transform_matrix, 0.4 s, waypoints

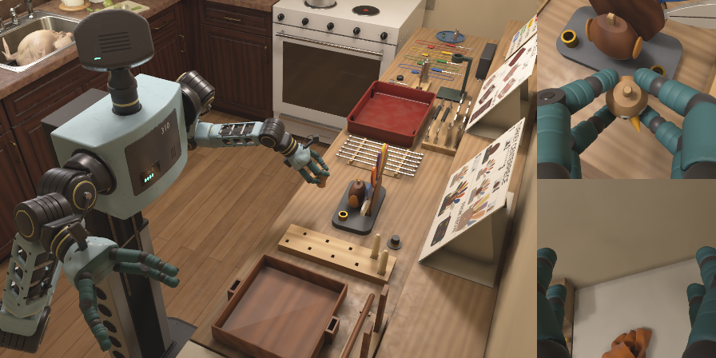R 436 -450 550, 95 -19 -24, -23 -97 -13, 112, tips 19 -66 131, 19 66 131, -19 66 131, -19 -66 131. L 382 436 159, 62 33 -71, 46 -89 -1, 11, tips 19 13 130, 19 -14 130, -19 -16 130, -19 17 131. Base. Camera 832 -795 1168, -36 70 -62, 89 45 -1
right matrix: 0.211 -0.227 0.951 0.436 -0.174 -0.966 -0.192 -0.450 0.962 -0.125 -0.243 0.550; gripper: 0.112; thumb: 0.019 -0.066 0.131; index: 0.019 0.066 0.131; middle: -0.019 0.066 0.131; ring: -0.019 -0.066 0.131
left matrix: 0.635 0.458 0.623 0.382 0.319 -0.889 0.328 0.436 0.703 -0.009 -0.711 0.159; gripper: 0.011; thumb: 0.019 0.013 0.130; index: 0.019 -0.014 0.130; middle: -0.019 -0.016 0.130; ring: -0.019 0.017 0.131
base: 0.000 0.000 0.000

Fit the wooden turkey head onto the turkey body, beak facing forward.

right matrix: 0.210 -0.228 0.951 0.436 -0.174 -0.966 -0.193 -0.450 0.962 -0.125 -0.243 0.550
left matrix: 0.706 0.136 0.695 0.419 0.094 -0.991 0.099 0.465 0.702 -0.004 -0.712 0.192; gripper: 0.000; thumb: 0.019 0.007 0.127; index: 0.019 -0.003 0.126; middle: -0.019 -0.004 0.125; ring: -0.019 0.005 0.126
